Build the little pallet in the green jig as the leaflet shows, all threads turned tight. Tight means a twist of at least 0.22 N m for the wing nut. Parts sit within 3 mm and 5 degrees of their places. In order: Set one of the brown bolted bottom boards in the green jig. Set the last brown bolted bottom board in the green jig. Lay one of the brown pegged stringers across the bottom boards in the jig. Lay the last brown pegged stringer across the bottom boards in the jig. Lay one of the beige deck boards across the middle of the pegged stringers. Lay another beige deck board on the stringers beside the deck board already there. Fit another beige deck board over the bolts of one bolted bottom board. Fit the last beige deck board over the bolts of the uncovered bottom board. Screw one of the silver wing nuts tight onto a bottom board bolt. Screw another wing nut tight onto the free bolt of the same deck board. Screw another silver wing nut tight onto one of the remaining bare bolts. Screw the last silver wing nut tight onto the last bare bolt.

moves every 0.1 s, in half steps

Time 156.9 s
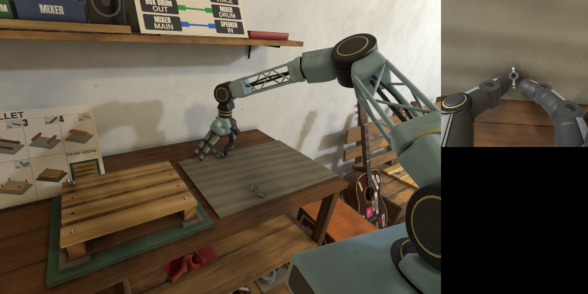C527 R509629491500600500414500449014t500481676i530624657m500517678r470619662e599517431

Rr500505496
Rr500503497
Rt500504500m500497500r500507494
Rt500505500m500495500r500505495
Rt500506500
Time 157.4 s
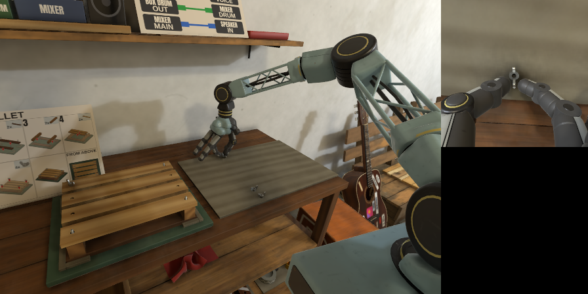C527 R509629491500600500414500449008t500483676i530624657m500514678r470623659e599517431

R500500500t500506500m500495500
Rt500506500m500495500
Rt500506499m500495500
R500496500t500506497m500492496r500500501
R500490500t500517491i500494505m500475486r500496504
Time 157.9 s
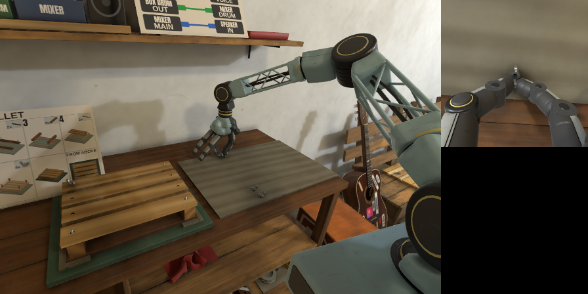C527 R509629491500600500414500449000t500488676i530624657m500511678r470625657e599517431

R499480498t500526485i500493506m500460474r500493506
R498468494t500529482i500492506m500457470r500493506
R493462475500496500500t500528483i500492506r500492506e509476490
R486460443498492501500i500492506m500457471r500492506e514466484
R478462415498490501500i500492505r500492506e514458480
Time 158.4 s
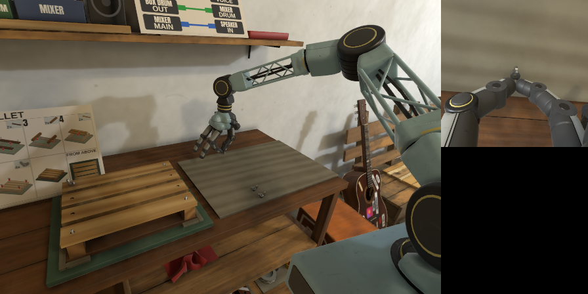C527 R507621483499600500416499446000t500490675i530612667m500510677r470613666e601512429

R472460399499490503500t500527484i500492505r500492505
R467460397497488503500i500492505r500492505
R461460399497488503500i500492505r500492505
R449464406496486501500i500492505r500492504
R434466411496484501500e471482489
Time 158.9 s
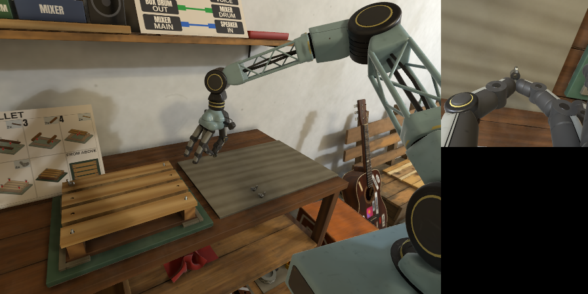C527 R497611458498600499423498437000t500490675i530600674m500510677r470600674e601499422

R423470422494482502500e461496497
R413474431495482504500i500499500r500496502e449504499
R405476439495482504500e439510501
R400478447497482503500e429518502
R396482455497482503500i500498501m500457470r500498501e422524503
